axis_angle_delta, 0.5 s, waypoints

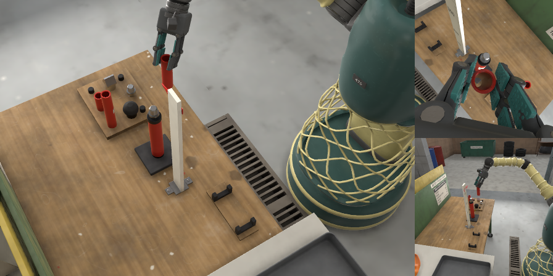R 812 -265 401, 47 27 -84, 49 -87 0, 32. Base. Camera 1371 641 1577, -35 -44 -83, -80 60 2

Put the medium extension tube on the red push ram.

position: 5.3 2.4 -0.1; gripper: 0.0
base: 0.0 0.0 0.0
